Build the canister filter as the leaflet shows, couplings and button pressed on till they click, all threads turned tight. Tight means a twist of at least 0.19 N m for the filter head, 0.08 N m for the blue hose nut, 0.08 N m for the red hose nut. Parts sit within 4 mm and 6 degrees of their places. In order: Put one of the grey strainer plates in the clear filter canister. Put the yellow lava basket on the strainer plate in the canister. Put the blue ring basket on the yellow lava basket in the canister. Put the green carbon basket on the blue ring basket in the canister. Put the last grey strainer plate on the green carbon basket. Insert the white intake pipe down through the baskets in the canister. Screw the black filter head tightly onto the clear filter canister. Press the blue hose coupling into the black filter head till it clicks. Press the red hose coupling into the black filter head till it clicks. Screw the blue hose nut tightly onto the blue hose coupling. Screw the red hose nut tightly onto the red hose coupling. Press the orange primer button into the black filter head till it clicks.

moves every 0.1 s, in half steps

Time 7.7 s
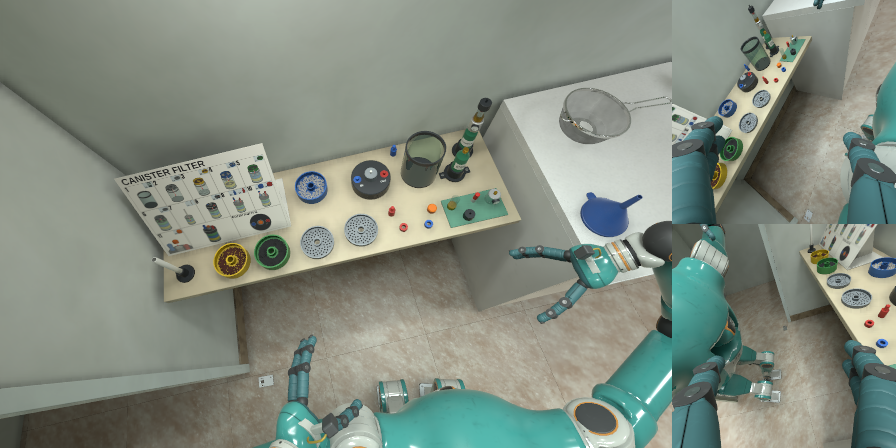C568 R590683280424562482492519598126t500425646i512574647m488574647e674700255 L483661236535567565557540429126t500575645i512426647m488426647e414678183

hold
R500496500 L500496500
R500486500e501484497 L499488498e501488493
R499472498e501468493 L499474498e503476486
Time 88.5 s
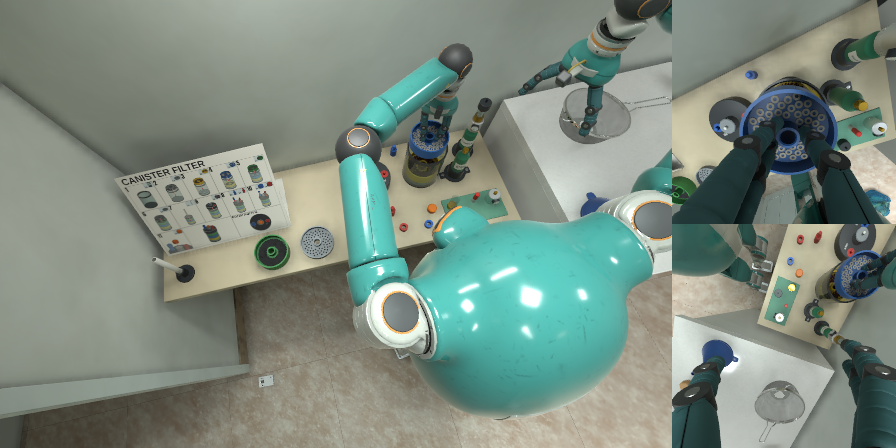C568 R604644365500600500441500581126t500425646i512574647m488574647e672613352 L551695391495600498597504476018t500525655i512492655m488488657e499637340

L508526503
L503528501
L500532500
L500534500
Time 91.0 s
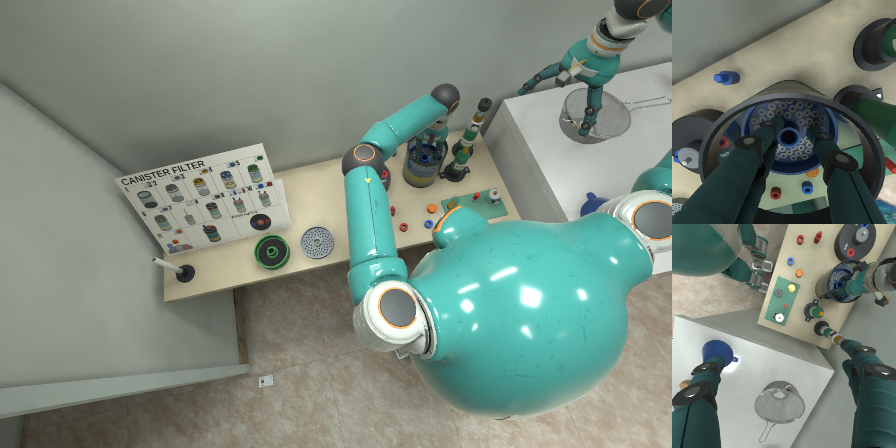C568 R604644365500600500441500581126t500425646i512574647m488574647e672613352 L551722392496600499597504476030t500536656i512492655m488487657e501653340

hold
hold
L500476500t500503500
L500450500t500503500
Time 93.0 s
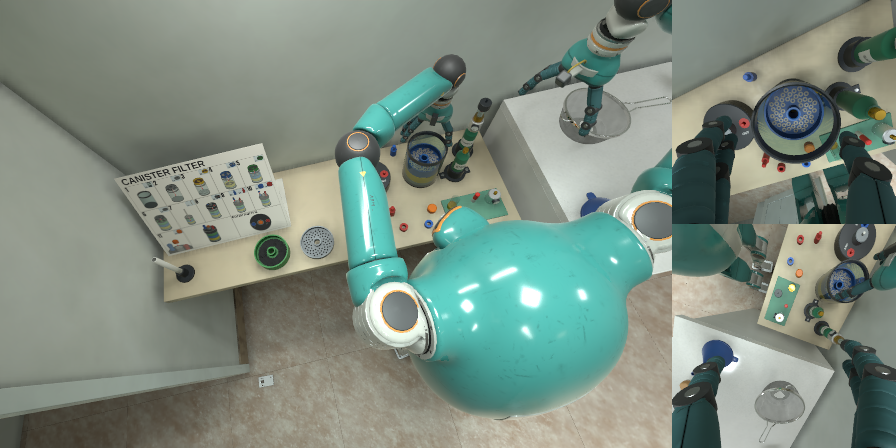C568 R604644365500600500441500581126t500425646i512574647m488574647e672613352 L549702392496600498597504476123t500573647i512431649m488436652e498641340

Lm500491495
L497500497t500496499i500502499m500497496
L480500489500498500500t500487500i500512500m500506497
L461500477500494500500i500512500m500509499
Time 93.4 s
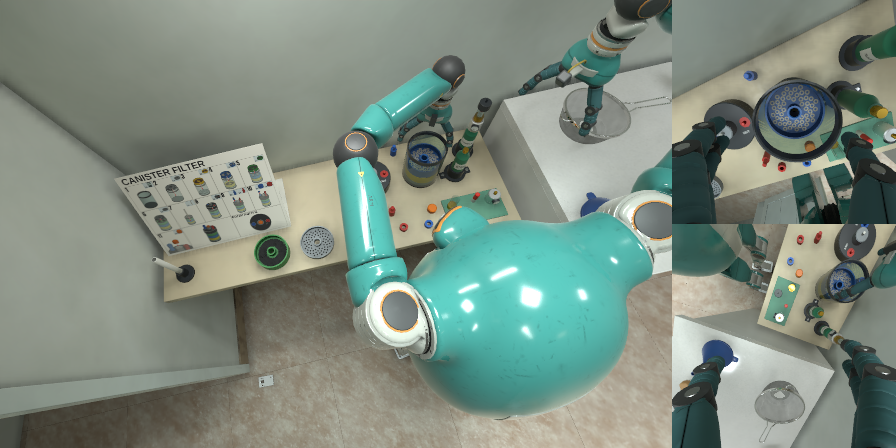C568 R604644365500600500441500581126t500425646i512574647m488574647e672613352 L548702391496600499597504476121t500570646i512431647m488432647e496641340

L438500464499490498500t500489499i500511499m500510499
L424500455501488497500t500492500i500511500m500511500
L413500451501486497500t500494500i500512500m500511500
L411500450501486497500t500495500i500513500m500512500
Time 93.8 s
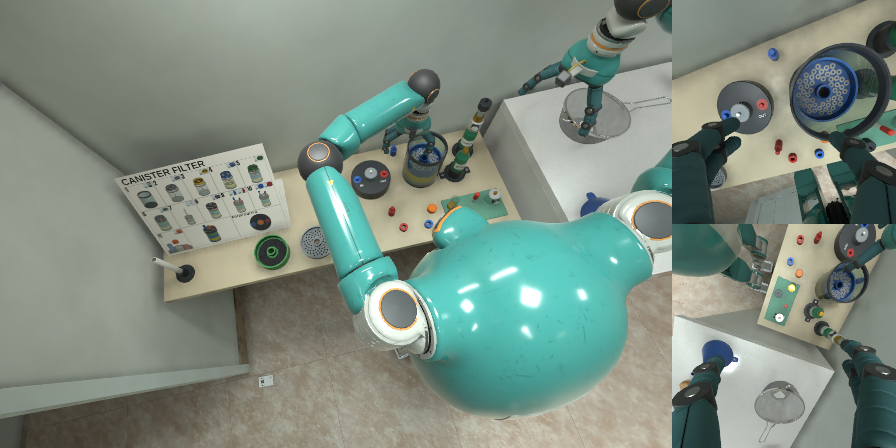C568 R604644365500600500441500581126t500425646i512574647m488574647e672613352 L532701382497600499599503485095t500558646i512446647m488446647e476641334

L410500448499486498500t500494500i500512500m500511500
L409502446499486498500t500493500i500512500m500511500
L407502447499486498500t500492500i500512500m500512500
L410504448501486497500t500491500i500512500m500512500
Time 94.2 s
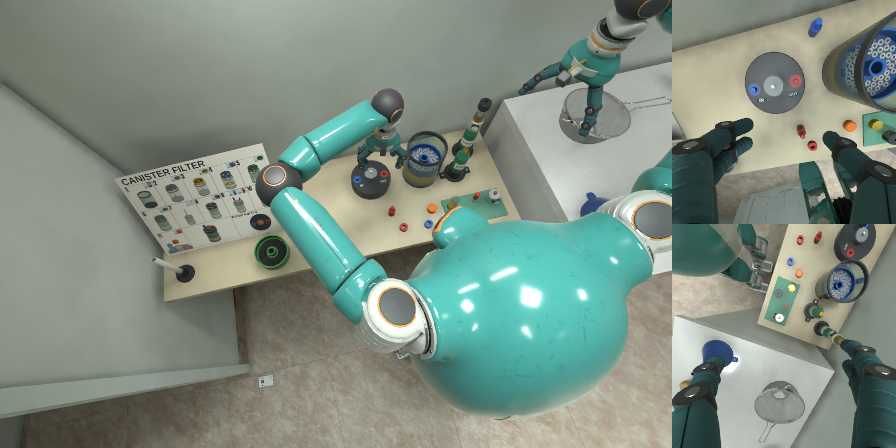C568 R604644365500600500441500581126t500425646i512574647m488574647e672613352 L512702371499600500600501495074t500551646i512461647m488459647e456641322

L410506448501484497500t500491500i500512500m500512500
L410508448499484498500t500491500i500506500m500511500
L410512448499486498500t500491500i500505500m500505500
L413514449499486498500t500489500i500504500m500505500
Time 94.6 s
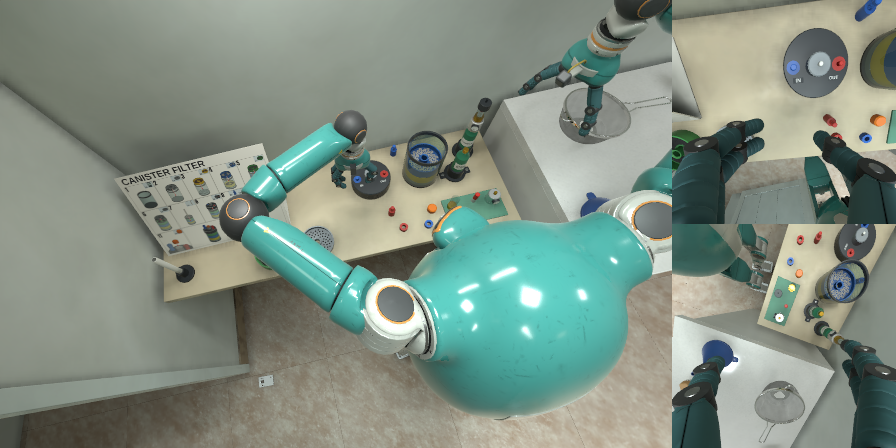C568 R604644365500600500441500581126t500425646i512574647m488574647e672613352 L493703359501600501600499506052t500540646i512470647m488471647e441641304

L413518449501486497500t500488500
L413520449501486497500t500497499m500504499
L411524450499486498500t500491497i500509498m500509498
L413526451499486496500t500496499i500502499m500502499
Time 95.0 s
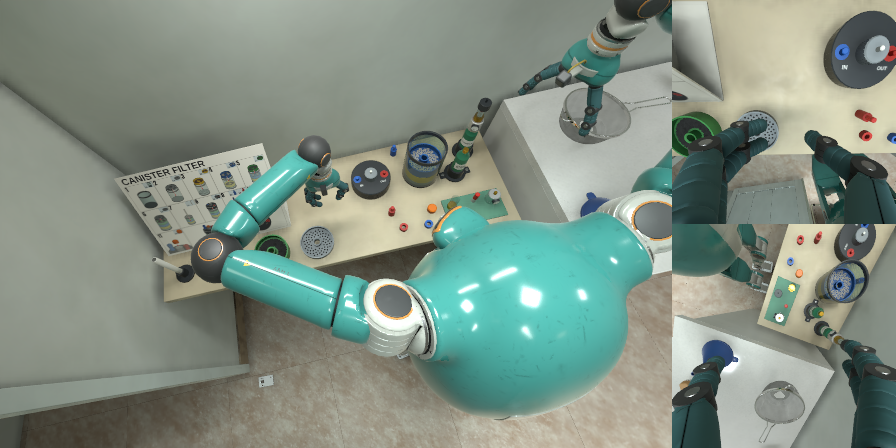C568 R604644365500600500441500581126t500425646i512574647m488574647e672613352 L473708348502600502598497517038t500531645i512475646m488476646e431640284

L413528451500486496500t500488497i500507498m500507498
L415530450501486497500t500500501i500496501m500496501
L415532450501486497500
L414534453501484497500
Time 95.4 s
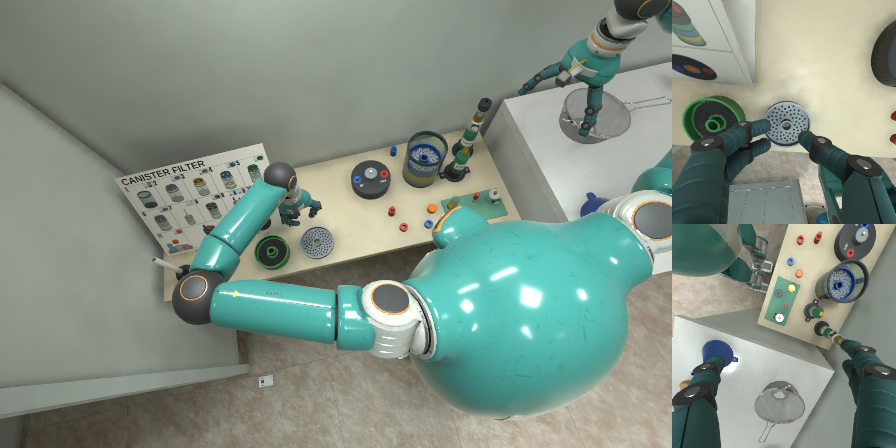C568 R604644365500600500441500581126t500425646i512574647m488574647e672613352 L455714337505600503596495527032t500525644i512476646m488477646e428637266

L414532453499484498500t500502501
L416532452499486498500
L419530455501488497500m500499500
L427528458501488497500
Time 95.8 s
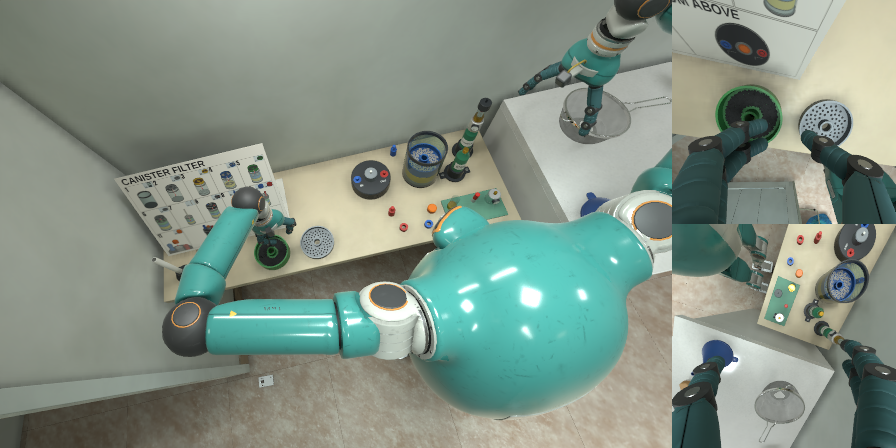C568 R604644365500600500441500581126t500425646i512574647m488574647e672613352 L437721326506600503592493537036t500527645i512474647m488475647e428635255

L443522467499490498500
L461514479500494500500
L480506489500496500500
L494502496
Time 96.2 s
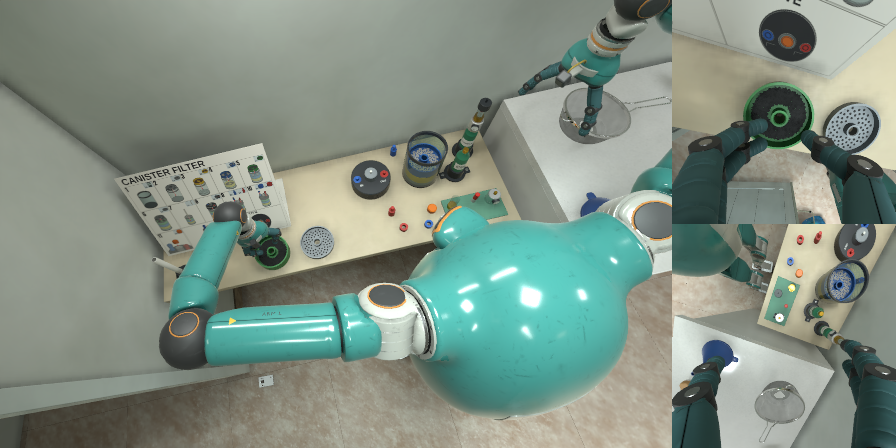C568 R604644365500600500441500581126t500425646i512574647m488574647e672613352 L427725321507600504590492542036t500527645i512474647m488474647e429634251

hold
L501500502
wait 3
L501516502
L501534502
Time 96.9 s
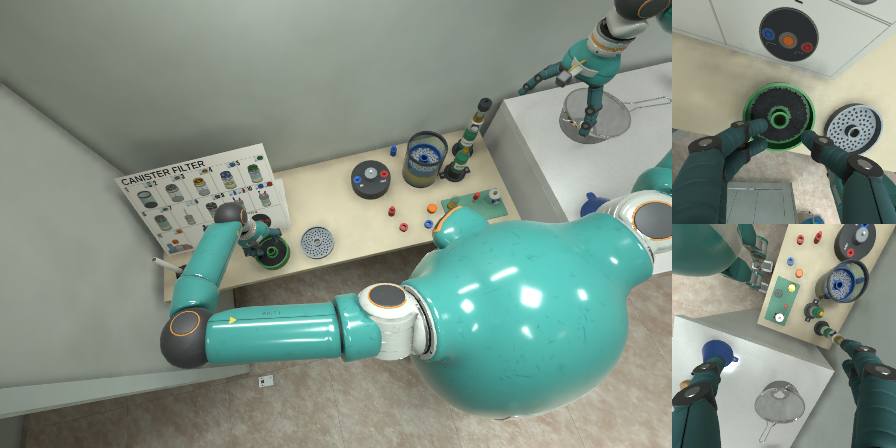C568 R604644365500600500441500581126t500425646i512574647m488574647e672613352 L428727321507600504590492542036t500527645i512474647m488474647e429634252

L499544503e497516519
L498544501
L501536502501500502500
L501530497
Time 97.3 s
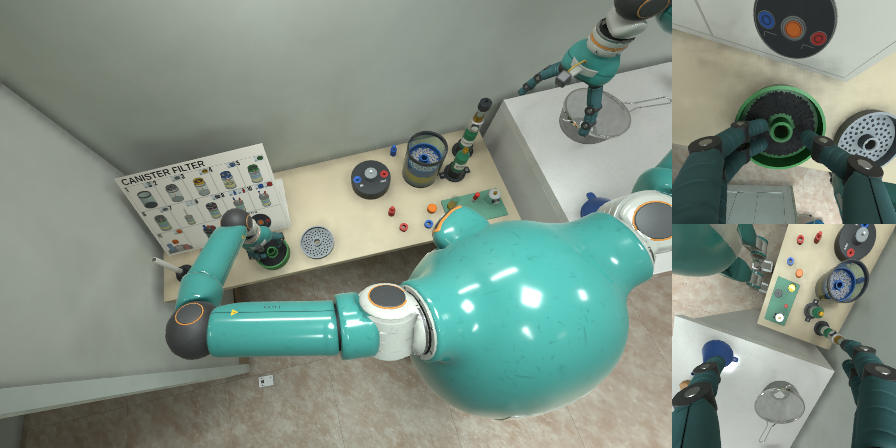C568 R604644365500600500441500581126t500425646i512574647m488574647e672612352 L427736321507600504590492542036t500527645i512474647m488474647e428638255

L500520500
L498514501
L500508500
L500504500
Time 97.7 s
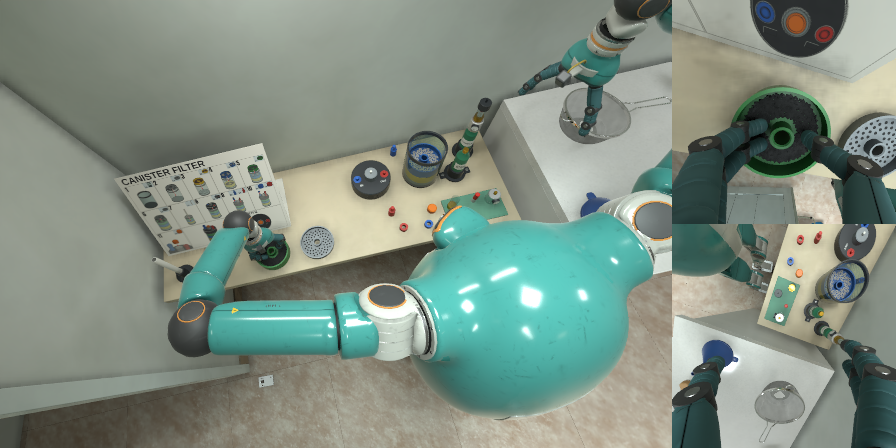C568 R604644365500600500441500581126t500425646i512574647m488574647e672612352 L427738322507600504590492543036t500527645i512474647m488474647e428640256

hold
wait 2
L499502498t500495500i500505500m500505500
hold
L499502498t500495500i500505500m500505500
